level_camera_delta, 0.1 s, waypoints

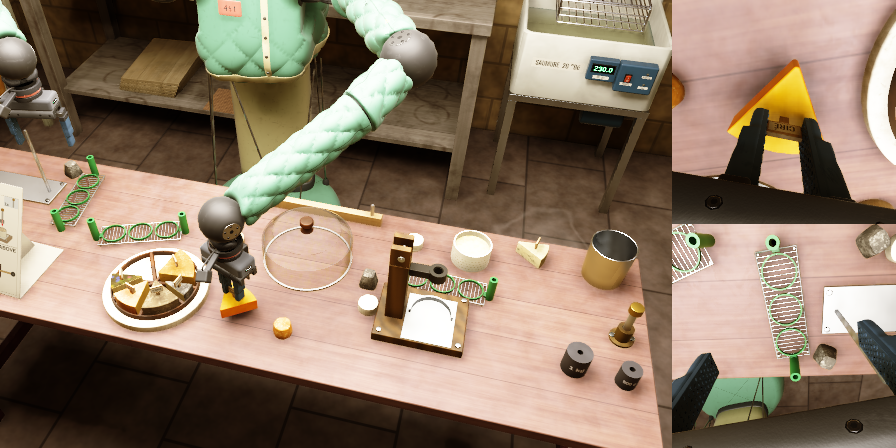R -674 869 1186, 0 100 0, -100 0 6, 110. L -212 1023 858, 0 100 0, -81 0 59, 25. Base. Camera 1093, 0 69 72, 100 -1 0

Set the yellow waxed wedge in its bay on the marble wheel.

R501500500500500500500 L483414507500500500498 B500500500
